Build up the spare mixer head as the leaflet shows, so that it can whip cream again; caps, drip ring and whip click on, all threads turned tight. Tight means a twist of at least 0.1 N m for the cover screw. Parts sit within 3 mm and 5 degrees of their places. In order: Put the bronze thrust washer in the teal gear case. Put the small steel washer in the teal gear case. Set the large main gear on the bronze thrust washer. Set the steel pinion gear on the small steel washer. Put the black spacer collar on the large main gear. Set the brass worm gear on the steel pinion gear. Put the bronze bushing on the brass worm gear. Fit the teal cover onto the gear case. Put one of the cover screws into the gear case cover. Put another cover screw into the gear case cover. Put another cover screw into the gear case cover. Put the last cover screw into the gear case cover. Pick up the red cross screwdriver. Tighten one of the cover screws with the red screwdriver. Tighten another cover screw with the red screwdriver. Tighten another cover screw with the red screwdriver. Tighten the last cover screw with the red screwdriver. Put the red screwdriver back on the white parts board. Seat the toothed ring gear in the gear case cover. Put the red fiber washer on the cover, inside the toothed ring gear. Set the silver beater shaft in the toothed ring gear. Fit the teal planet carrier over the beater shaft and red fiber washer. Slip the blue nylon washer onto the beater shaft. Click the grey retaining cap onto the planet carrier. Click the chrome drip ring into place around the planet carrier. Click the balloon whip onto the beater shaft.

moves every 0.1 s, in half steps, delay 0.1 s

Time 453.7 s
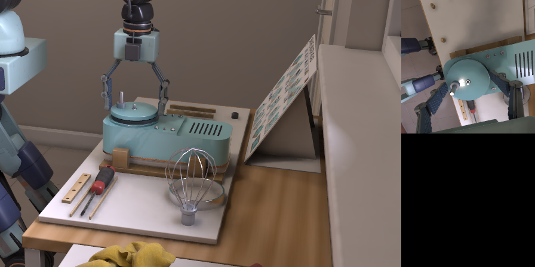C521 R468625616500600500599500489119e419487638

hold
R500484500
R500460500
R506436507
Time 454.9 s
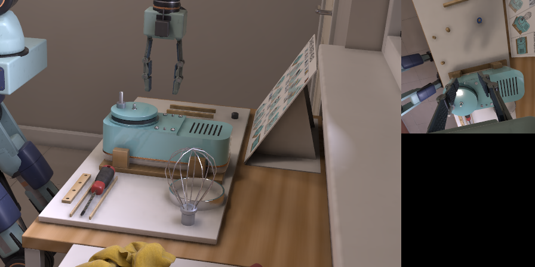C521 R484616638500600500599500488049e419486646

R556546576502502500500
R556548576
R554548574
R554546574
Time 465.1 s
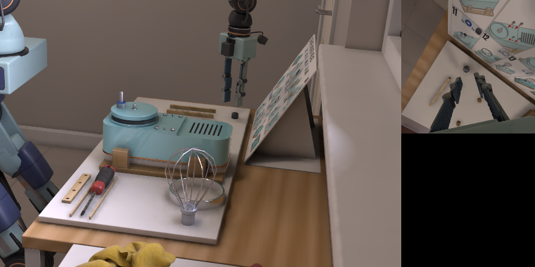C521 R532641702499600500568500427037e456535680

hold
hold
hold
R500514500
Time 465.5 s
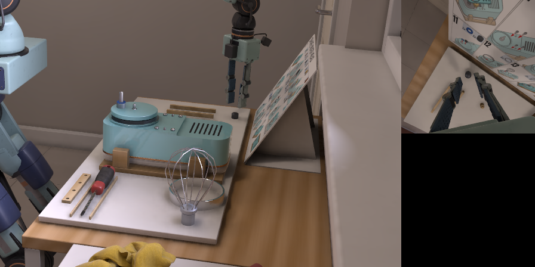C521 R534642704500600500567500425037e457539681

R500528500
R502534500
R502530500
R500526500
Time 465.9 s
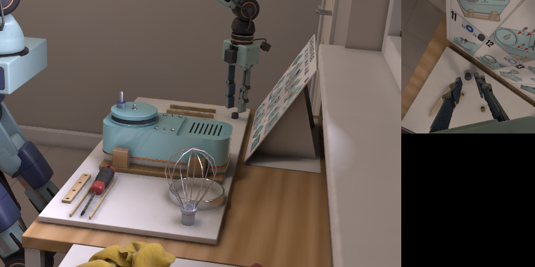C521 R535646704500600500567500425037e458542681

R500520500
R500512498
hold
hold
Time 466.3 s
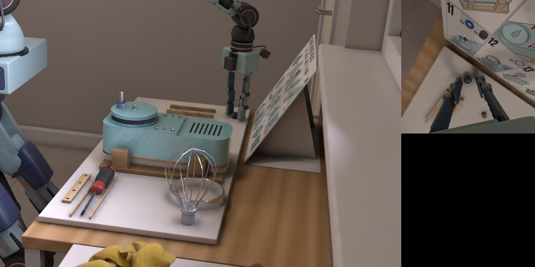C521 R535651704500600500567500425037e459544681

R500498502500500500463
hold
R498500500
hold
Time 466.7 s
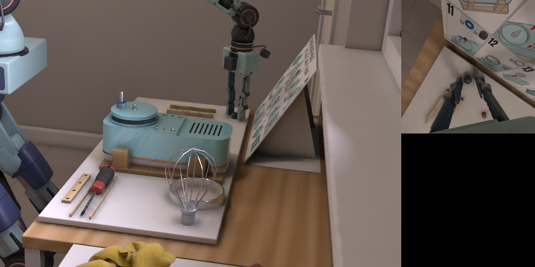C521 R535651704500600500567500425030e459544681

R500500500
hold
hold
hold
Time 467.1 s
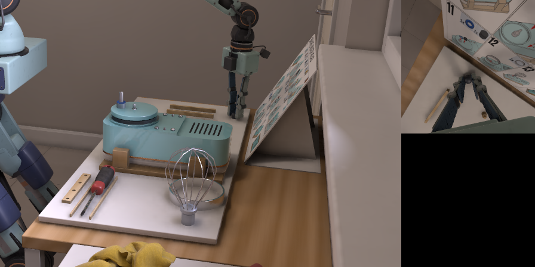C521 R535651704500600500567500425020e459544681

R497482495500502500500
R488466484
R471460463500506500500
R456466442500510500500
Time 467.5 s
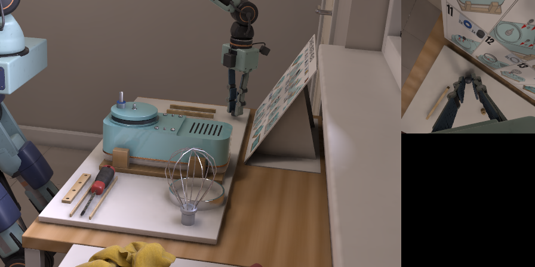C521 R533647702500600500566500425020e457540681

R447466430500512500500
R444466424498514502500
R442466425498514502500e467428464
R442464423498514502500
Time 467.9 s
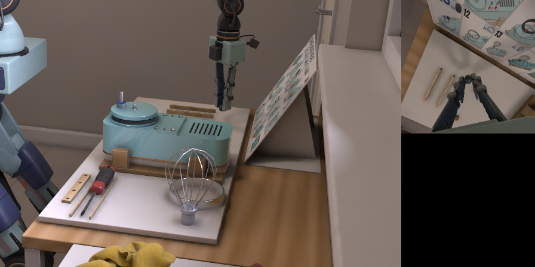C521 R523640688501600501559500419020e451521676

R440464423498512502500
R442466425498512502500
R442466423498514502500
R441464421498514502500
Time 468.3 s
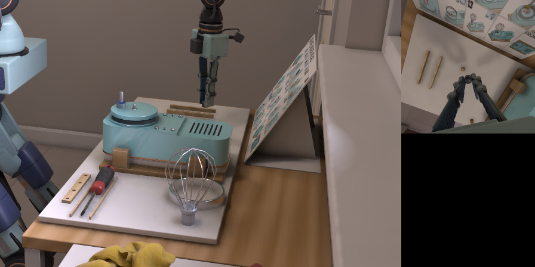C521 R510632671501600500551500414020e442507668

R442464423498512502500
R442464423498512502500
R442466425500514502500
R442466423500514502500
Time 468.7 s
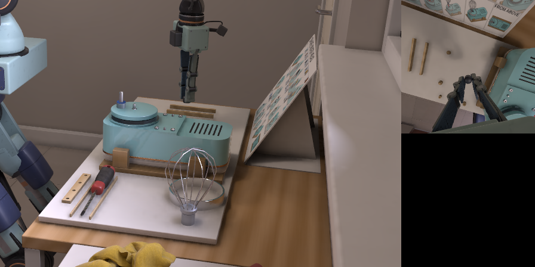C521 R497625654501600500542500409020e433496660

R442466423498514502500
R442466423498514502500
R442466423498512502500
R442470423500512500500
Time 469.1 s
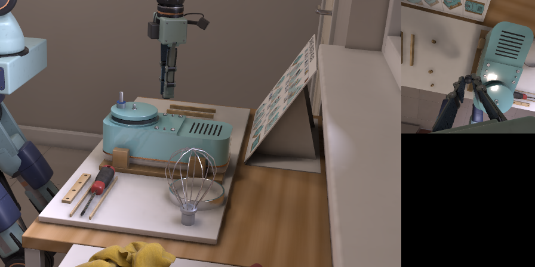C521 R484617637501600500532500405020e422488653

R444480424500514500500
R447490430498512502500
R459498448498508502500
R473504463498506502500
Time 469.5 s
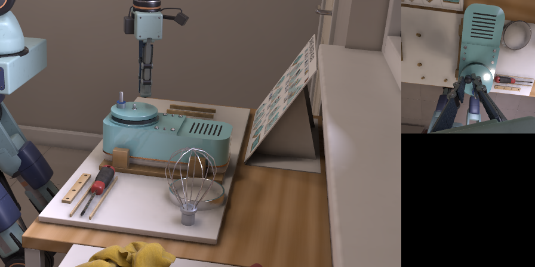C521 R471613620501600501523500403020e413484647

R485504481
R497502495500502500500
hold
hold
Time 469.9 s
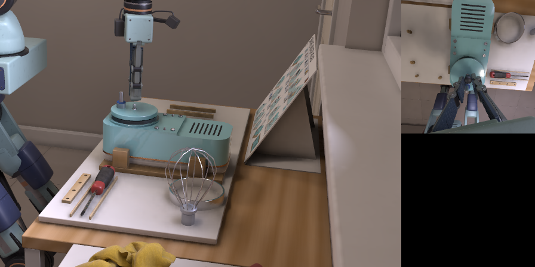C521 R468613615500600500520500402020e413483645

hold
R500504500
R500510500
R500512500502500498500
R500510500
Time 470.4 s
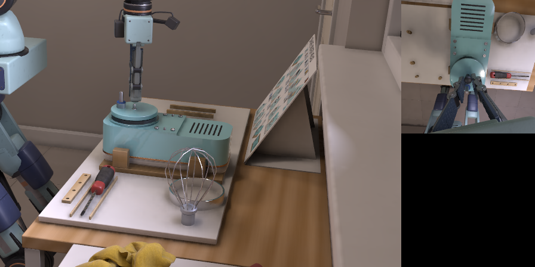C521 R468614615500600501520500402020e413484645

R500510500
R500510502
R500500500
hold
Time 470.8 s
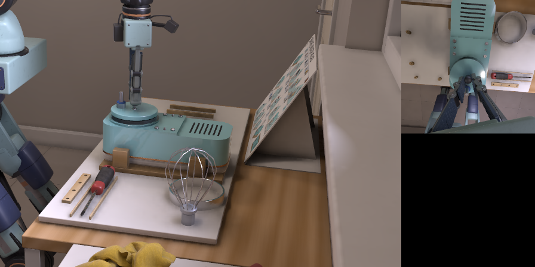C521 R468616615501600501520501402020e414484645

hold
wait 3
R500500502
hold
R502502502
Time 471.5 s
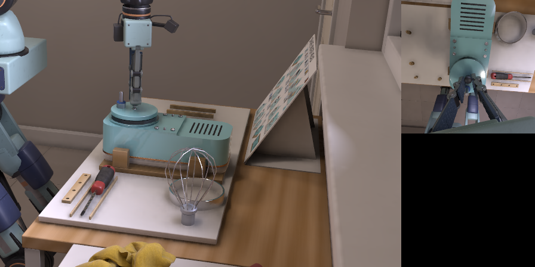C521 R468616615501600501520501402020e414484645

hold
R500500502
hold
R498502500
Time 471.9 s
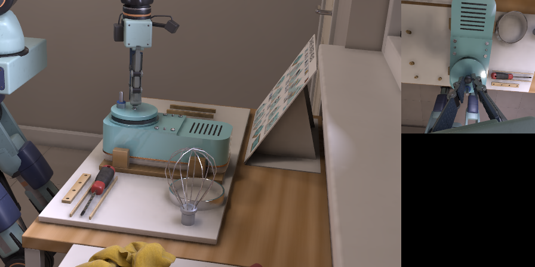C521 R468616616501600501520501402020e414484645

hold
R500502498
R502500498
R502500498
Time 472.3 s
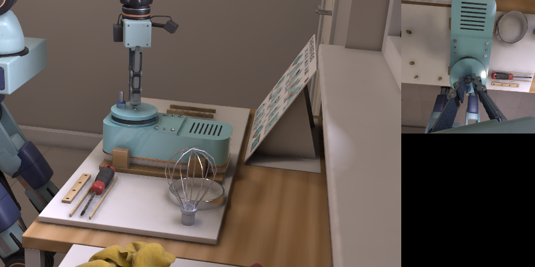C521 R468616616501600501520501402020e414484645

R504500499
R504500499500500500500
R502502502
hold
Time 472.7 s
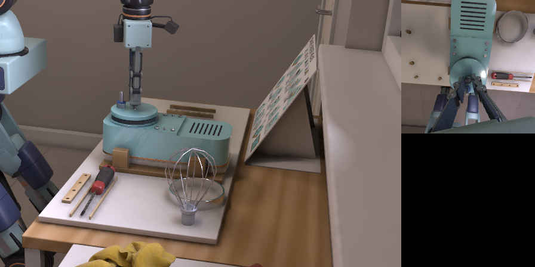C521 R468616615501600501520501402020e415484645

R502504502
R502506500
R502508500
R502510500
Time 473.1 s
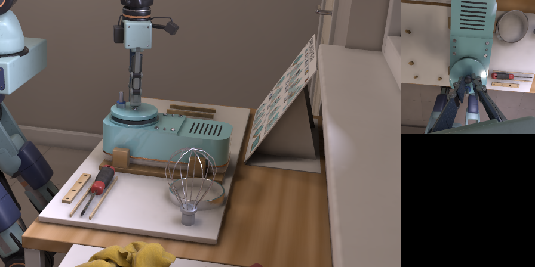C521 R468617616501600501520501402020e415484645

hold
hold
R500506500
R500508500
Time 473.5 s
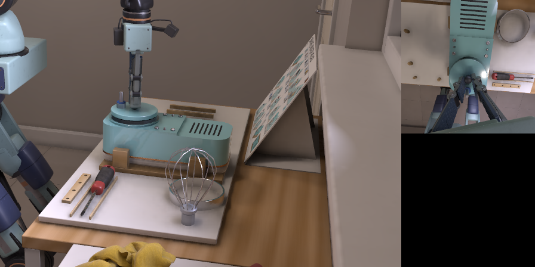C521 R468618616501600501520501402020e416485645

R500508500
hold
hold
R500510500
R500512500
